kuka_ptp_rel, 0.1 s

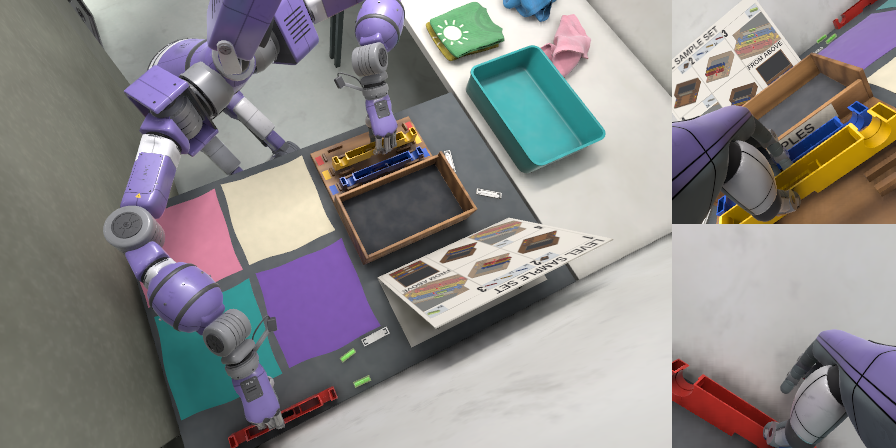R joints 142 63 -105 63 -126 38 -130, 726 -558 83, 39 -21 -90, 79 -42 44, 21, tips 15 21 124, 15 72 126, 6 43 74, -10 40 66. L joints -20 122 71 128 75 -52 49, 516 108 77, 12 -7 -99, -85 50 -14, 19, tips 14 -29 124, 21 -63 125, 4 -63 125, -12 -62 122. Torso joints 211. Base. Camera 717 -390 933, -16 27 -95, 79 61 4

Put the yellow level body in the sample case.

R: GRIP(21.8)
L: PTP_REL {A1 -0.18, A2 -0.05, A3 -0.14, A4 0.33, A5 -0.91, A6 0.10, A7 0.48}
L: GRIP(3.7)
